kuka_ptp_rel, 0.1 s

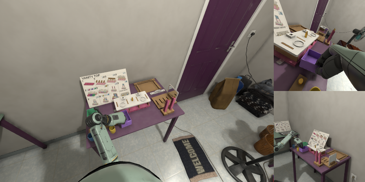R joints -9 9 114 -48 -111 82, 547 -82 82, 21 -10 -97, -3 -99 10, 0, tips 19 47 148, 30 62 150, 7 63 149, -14 51 67. Torso joints 580. Base. Head -23 43. Camera 106 -33 805, 67 -29 -69, -40 -92 0

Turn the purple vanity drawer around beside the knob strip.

PTP_REL {A1 0.01, A2 -0.55, A3 -1.08, A4 0.41, A5 1.10, A6 1.26}
